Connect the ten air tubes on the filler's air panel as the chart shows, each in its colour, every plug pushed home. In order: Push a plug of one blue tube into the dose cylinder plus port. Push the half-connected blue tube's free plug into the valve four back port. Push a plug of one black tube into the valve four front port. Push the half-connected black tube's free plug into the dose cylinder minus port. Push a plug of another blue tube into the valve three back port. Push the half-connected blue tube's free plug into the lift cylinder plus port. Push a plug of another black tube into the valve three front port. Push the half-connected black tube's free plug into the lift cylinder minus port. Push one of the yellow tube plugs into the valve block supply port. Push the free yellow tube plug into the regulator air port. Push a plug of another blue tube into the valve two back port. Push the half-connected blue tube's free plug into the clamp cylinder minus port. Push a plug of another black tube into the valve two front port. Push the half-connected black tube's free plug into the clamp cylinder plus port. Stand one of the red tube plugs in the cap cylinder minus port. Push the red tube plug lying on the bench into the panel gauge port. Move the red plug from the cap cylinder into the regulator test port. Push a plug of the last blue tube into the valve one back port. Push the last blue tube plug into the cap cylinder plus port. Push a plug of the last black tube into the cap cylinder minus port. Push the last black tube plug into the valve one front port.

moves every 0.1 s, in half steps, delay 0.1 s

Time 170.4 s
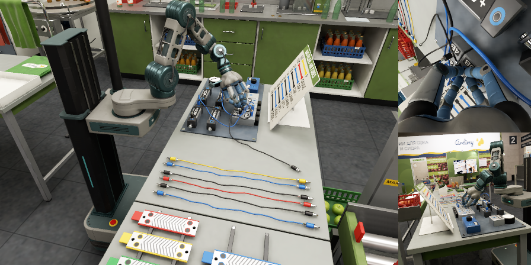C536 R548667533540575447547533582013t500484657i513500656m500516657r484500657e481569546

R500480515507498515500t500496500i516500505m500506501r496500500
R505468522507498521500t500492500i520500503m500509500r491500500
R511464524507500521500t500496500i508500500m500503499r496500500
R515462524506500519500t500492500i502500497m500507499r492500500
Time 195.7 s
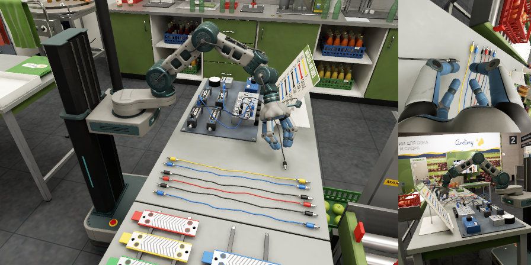C536 R577662447520579442430470435038t500472657i528500657m500528657r472500658e506583511

R512514484534506487500
R511516484534506487500
R508518488534508487500
R506520489534508489500
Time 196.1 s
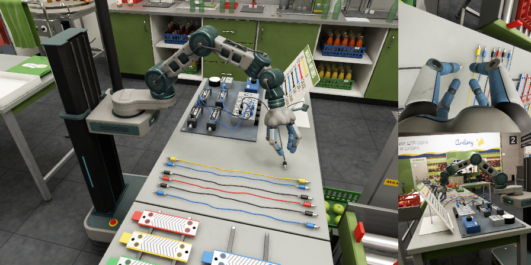C536 R580665445524589461425492435038t500472657i528500657m500528657r472500658e505584501

R504522489534508489500
R503526492530506489500
R502538495520504491500
R501548497
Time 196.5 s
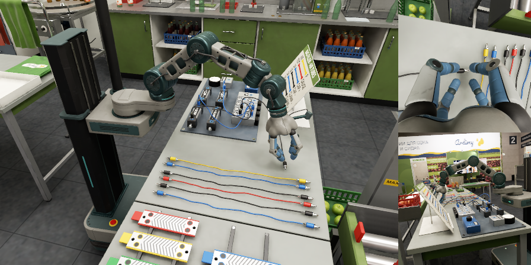C536 R581670443529594480421511439038t500472657i528500657m500528657r472500658e504587491

R502546499
R503532501
R500516500
hold
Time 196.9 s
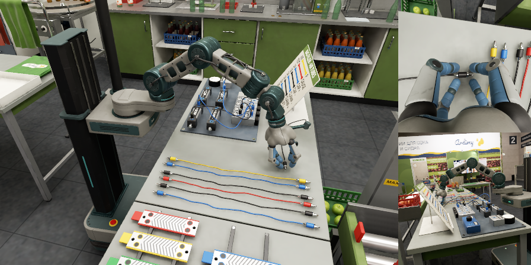C536 R581678443530594482421513440038t500472657i528500657m500528657r474500656e505589490

Rr497500501
Rt500505500i494500500m500495500r502500501
Rt500502500i498500499m500499500r498500501
Rt500504498i493500497m500494498r504500499
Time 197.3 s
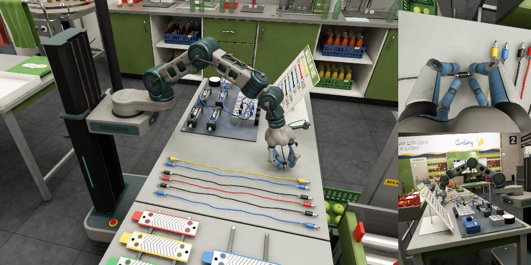C536 R581678443530594482421513440032t500475657i525500657m500526657r477500656e505589489

Rt500507497i488500495m500488496r509500497
Rt500510496i485500494m500485494r513500495
hold
Rm500493497r507500497
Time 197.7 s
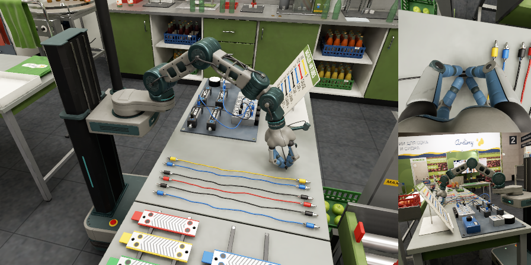C536 R581679443530594482421513440012t500483654i513500652m500513652r486500653e505589489

Rt500501500i499500500m500499500r502500499
Rt500497502i504500503m500505503r497500502
hold
Rt500499501i502500501m500502501r499500501
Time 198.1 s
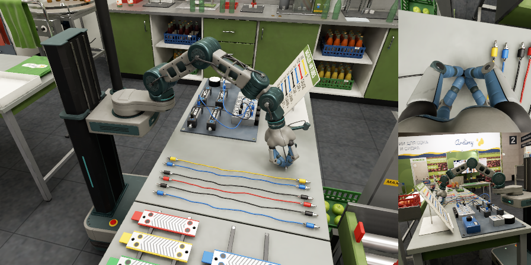C536 R581679443530594482421513440015t500482655i515500654m500516654r485500654e505589489

Ri501500501m500501501r499500501
hold
hold
Rt500498501i502500501m500502501r498500501
R500502500501500502500t500495502i506500502m500505502r494500502
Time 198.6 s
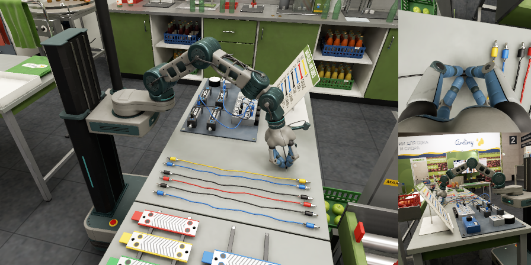C536 R581679443530594482421513440016t500482655i516500655m500517655r484500655e505589489

R502504499508500512500t500494503i509500503m500508503r492500503
R504506498513500520500t500494502r493500502
R505508496515500524500t500496501i505500501r494500502
R503508497515500524500t500499500r493500502
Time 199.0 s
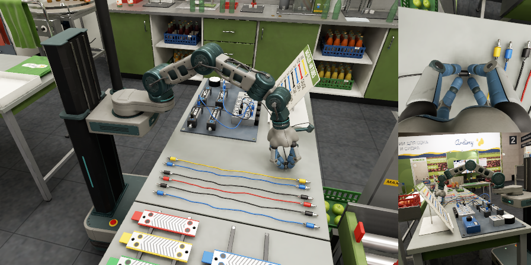C536 R582679443518598489420508441029t500475657i524500658m500523657r480500656e509597485

R501508497509500516500r493500503
Rr493500503
Rt500505500i495500500m500496500r500500502
Rr501500501
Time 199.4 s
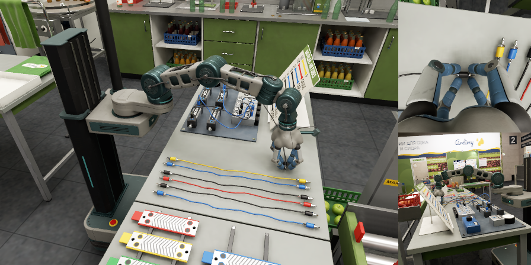C536 R582680443511599493419505441028t500476657i524500657m500523657r479500656e512604482

Rt500505500r502500501
Rt500502500m500499500r500500501
Rt500504498i495500497m500495498r503500499
Rt500505497i493500496m500493496r505500497
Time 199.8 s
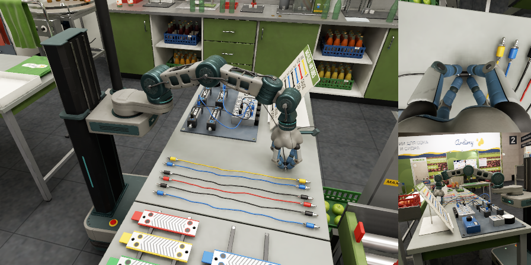C536 R581680443511599493419505441021t500480658i520500657m500520657r481500656e512604482

Rt500506498i492500497m500492497r506500498
Rt500505498i494500498
hold
hold
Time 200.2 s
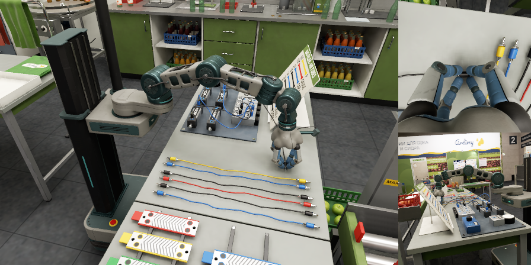C536 R581680443511599493419505441019t500481657i518500657m500518657r482500656e512604482

R496506500498488501500
R491506500496476502500
R486506498497470503500
R484506498497466503500
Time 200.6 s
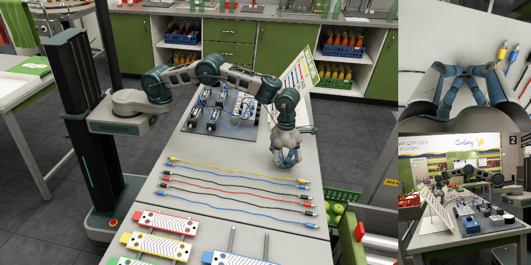C536 R580680443511599492429503430018t500481657i519500657m500518657r482500656e511601482

R484506498497464503500
R484506498495464504500
R482506499495464504500
R482506499495464504500
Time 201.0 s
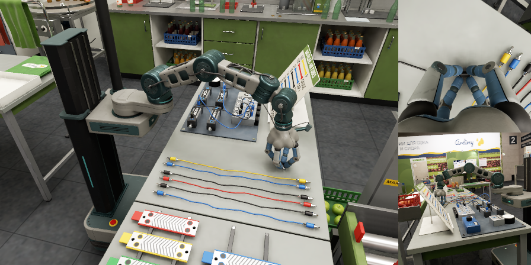C536 R577680443512599492449499414018t500481657i519500657m500517657r483500656e509597483

R482506499495464504500
R484506498495464504500
R482506499495464504500
R482506499497464503500
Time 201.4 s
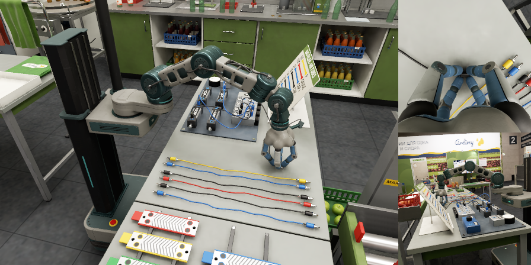C536 R574680443511599492474495404017t500481657i518500657m500517657r483500656e507594483

R482506499497464503500
R485506500495464504500
R487506499495470504500
R487506499497476503500t500503499i496500499m500496499
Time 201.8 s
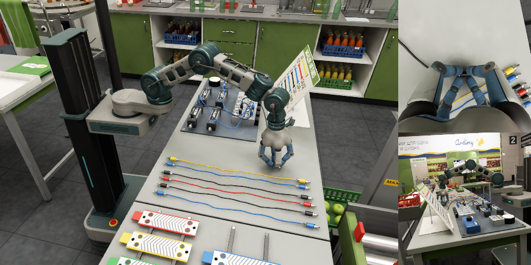C536 R572680443512599492499492400017t500481657i518500657m500517656r483500656e505591483

R490506498499486503500t500501500i499500500m500499500r501500500
Rt500499500i501500500m500501500r499500500
R497508499t500497500i503500500m500503500r497500500
R497508499500500500500t500494500i505500500m500505500r495500500
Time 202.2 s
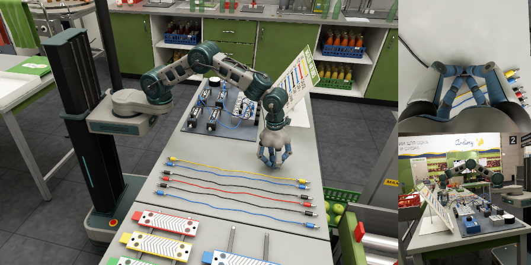C536 R571680443511599492505491400019t500480656i519500657m500518657r482500656e505591483

Rt500492501i508500500m500509500r491500501
Rt500491501i508500500m500509500r490500501
Rt500490502i505500500m500505500r489500502
R498502501t500491502r489500502
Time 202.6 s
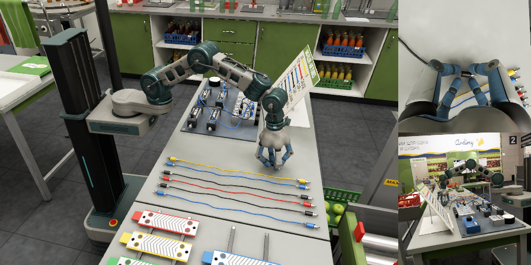C536 R571680443512599492505491400033t500475656i527500657m500527657r476500655e505591483

R498484501m500501500r492500502
R500468500t500502500i495500498m500495498r503500500
R500472500t500509497i489500496m500489496r513500496
R500488500t500512496i485500494m500485494r518500494
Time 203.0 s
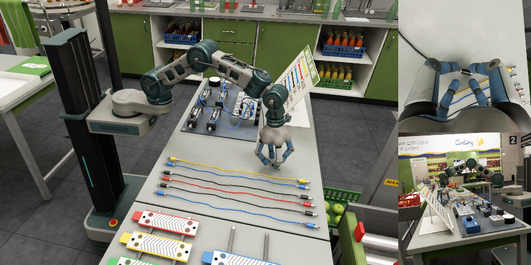C536 R570675443511599492505491400031t500473656i524500656m500524656r474500656e504589483

Rt500499500i502500501m500502501r499500500
Rt500496503i508500504m500508504r493500504
R500500500497500499500
R502494499492502493500
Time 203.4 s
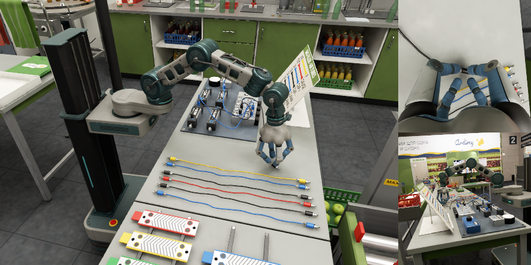C536 R570675443512599491505491401032t500473657i525500657m500525657r475500657e504589484

R499488498485506485500
R493482499477514478500i501500500r499500500
R485480500470520472500m500501500
R471470504465524470500
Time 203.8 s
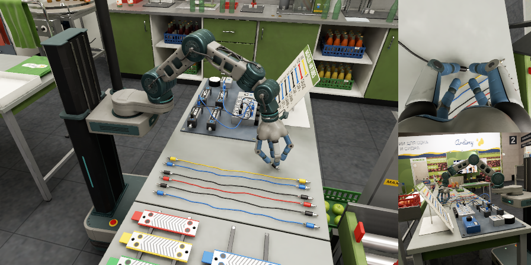C536 R570672442525593475493476403034t500473658i527500658m500527658r473500658e498579492

R460460505460526470500
R457454506459524472500
R459454507461522476500
R467464504465520481500
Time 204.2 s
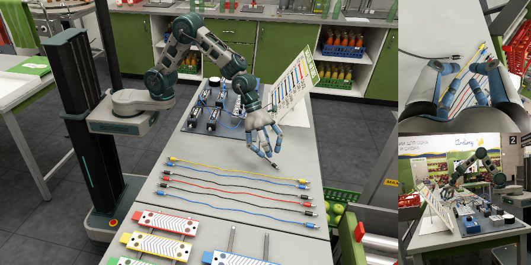C536 R561662442537575445470454416035t500473658i527500657m500527658r473500658e489570508

R475476503468516483500
R485492500473510488500
R494506501479504492500
R498508501487500495500
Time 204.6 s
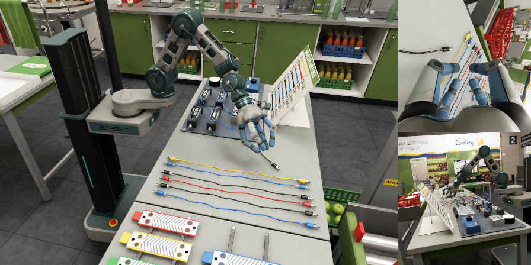C536 R558659442539559430459443429035t500473658i527500657m500527658r473500658e491570514

hold
hold
hold
R522512501
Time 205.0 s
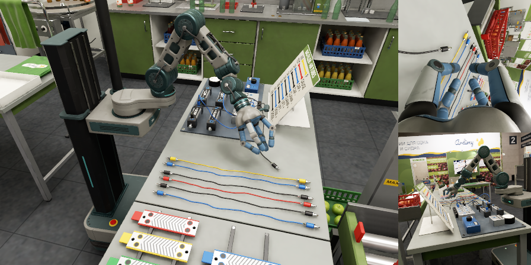C536 R558659442540557428458442430035t500473658i527500657m500527658r473500658e492571515

R545524502
R555538501
R555546500502500499500
R538554496
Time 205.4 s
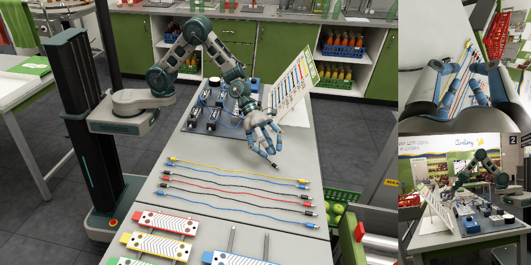C536 R568667443540558429458442430035t500473658i527500657m500527658r473500658e501578513

R522556495
R509544496
R502530499t500506500i495500500m500495500r505500500
R500522500
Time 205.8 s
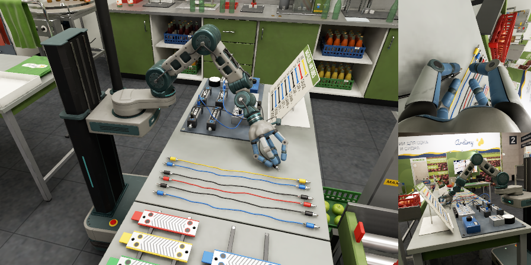C536 R571676442540558429458442430033t500474658i526500657m500527658r474500658e508585511

R500518500t500506500i495500500m500495500r505500500
R500516500t500505500i495500500m500494500r505500500
R498518501t500502499i497500499m500497499r502500500
Rt500506496i491500495m500491495r508500496
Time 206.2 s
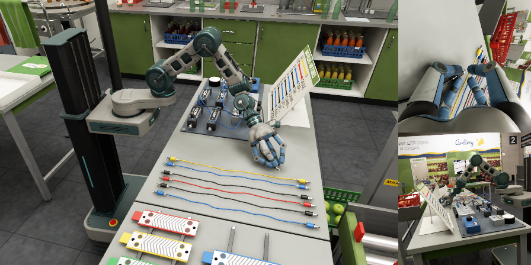C536 R571678442540557428458442430021t500481658i520500657m500520658r480500657e509586511

R500518500t500510494i486500492m500486492r514500492
R500512500t500511494i485500491m500485491r516500491
R498492501i490500494m500489494r515500492
R498472501i494500497m500494497
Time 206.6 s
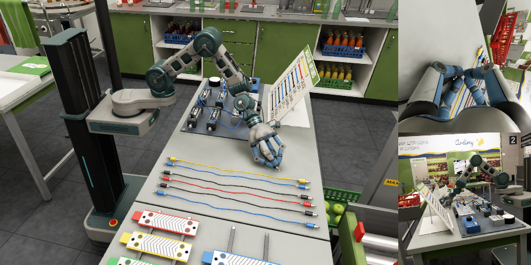C536 R571678442540558429458442430010t500481656i510500651m500510652r481500656e508586511

R500470500t500509496i497500499m500497499r513500494
R500486500t500505498i502500502m500502502r507500497
Rt500504499i504500502m500504502r505500498
hold
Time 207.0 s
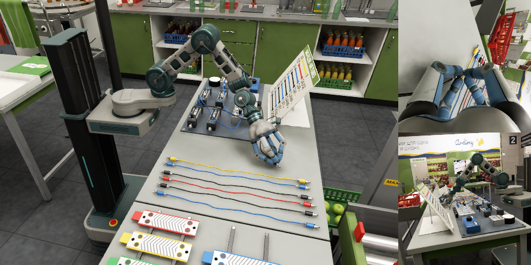C536 R572674442540558429458442430012t500481657i512500653m500512653r480500656e506583511

hold
R498474501500492500500
R496446506500482500500
R490420518503470501500i499500500m500499500r508500497
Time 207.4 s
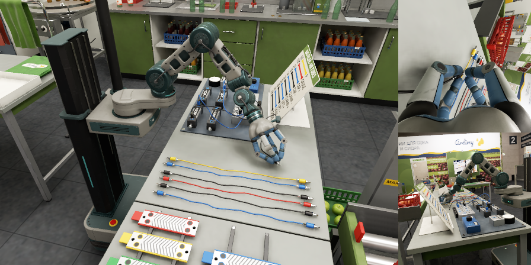C536 R571669443544558431463442427015t500481657i514500654m500514654r480500656e502579511

R491408533506456504500t500507497i497500499m500497499r509500496
R489406553508444507500t500508496i495500497m500495497r511500494
R489412573509438509500t500509496i494500497m500494497r513500494
R493426591509434511500t500510495i493500496m500493496r515500492
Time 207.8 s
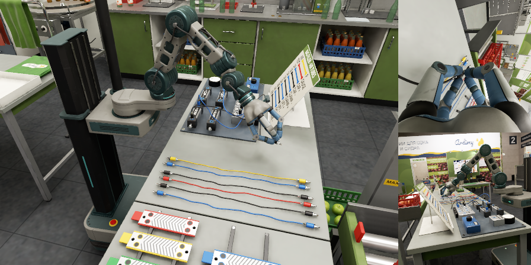C536 R569650454563563454495445417011t500481657i511500652m500511653r481500656e478564510

R498440602508432512500t500511494i493500496m500493496r516500492
R500454607506430513500
R503462610505430515500
R506470611504430518500t500510495
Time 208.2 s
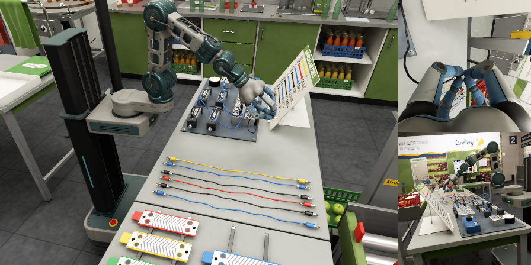C536 R569639477570570490540449424009t500482656i510500652m500510652r481500656e464561510

R507476613502432519500
R507482613500432520500
R506486611496432521500
R505490609492434521500
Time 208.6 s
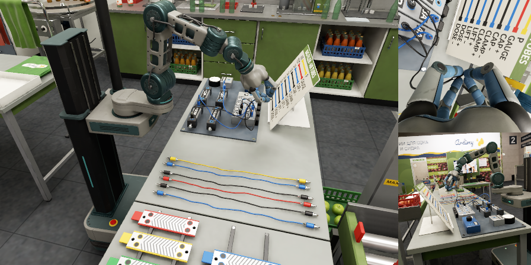C536 R569635502556580521578457454009t500482656i510500652m500510652r481500656e468562507

R503492608490434522500
R499496606486436524500
R498498597481438522500
R493500593477438521500
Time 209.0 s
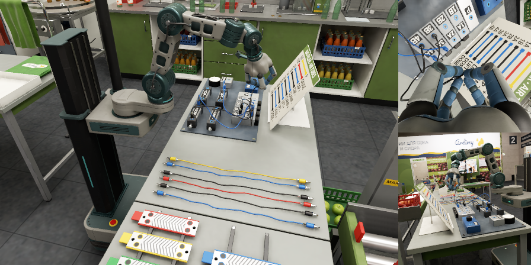C536 R568634524530590532595469500009t500482656i510500652m500510652r481500656e481565508

R487502589474438520500
R482504583471440518500
R477504576469444514500
R475504566469450509500
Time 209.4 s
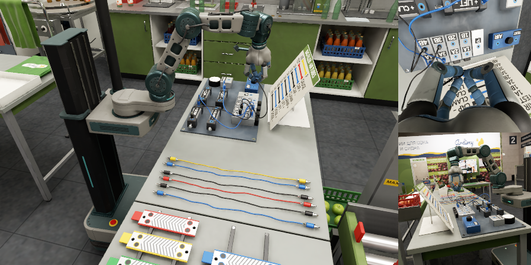C536 R564634541506598519588486546009t500482656i510500652m500510652r481500656e492570517

R475506553472458506500
R473504543473462503500
R470504535474466501500e472490559
R468504532475470498500e473492571
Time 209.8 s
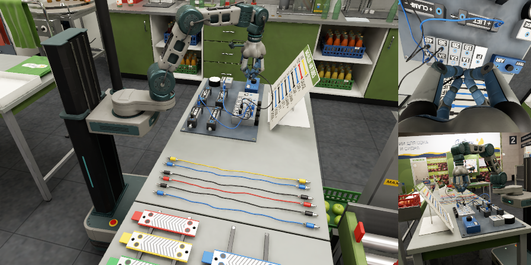C536 R558636551500600500570500571009t500482656i510500652m500510652r481500656e489569529

R468506527475472498500e478496582
R459510527472468495500e474494588
R443518530464458492500e454488584
R427524528458450488500e436482562
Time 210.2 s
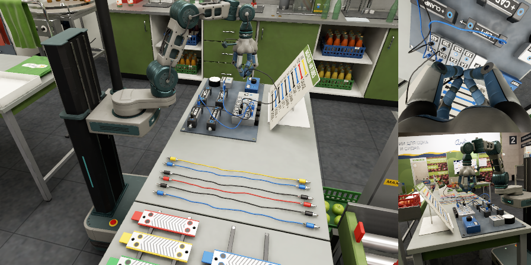C536 R549638557506598483550512586009t500482656i510500652m500510652r481500656e482567544

R423528519456450485500e427478533
R425532509459458481500
R432538504465470481500
R446544502471482484500
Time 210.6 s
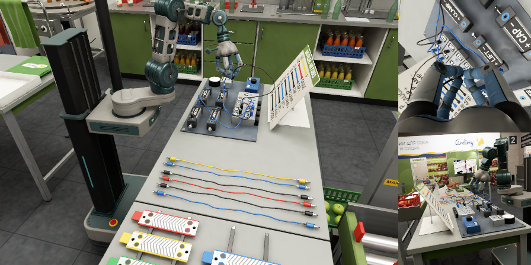C536 R534644559527588461525533591009t500482656i510500652m500510652r481500656e467563548

R467544500479492487500
R484536498486498493500
R493518499494500496500t500509496i496500498m500496498r514500493
Rt500507497i498500499m500498499r512500494
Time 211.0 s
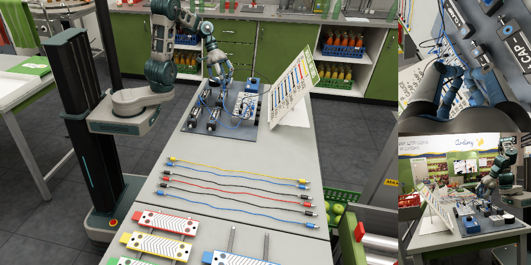C536 R530651559534581453524541588009t500482656i510500652m500510652r481500656e466563552

Rt500504499i503500502m500503502r506500498
R499500498
hold
Rr508500497
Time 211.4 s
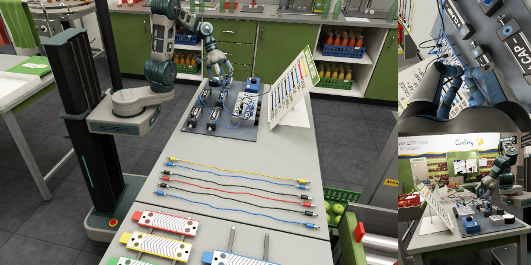C536 R530651559534581453524541588012t500482657i513500654m500513654r480500657e466563552

hold
hold
R481510487
R464522474t500506498i499500500m500499500r509500496
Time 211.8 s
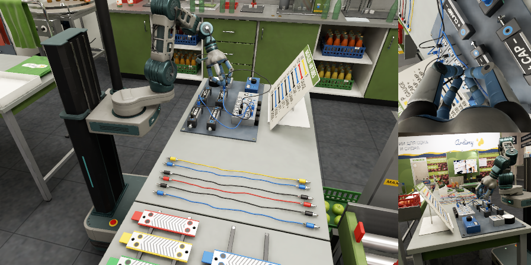C536 R528652558534581453524541588013t500481657i513500654m500513654r480500657e465563551

R464536474501500502500
R475548483t500507497i497500499m500497499r511500495
R488546492499500503500
R495534498t500508496i496500498m500496498r513500494
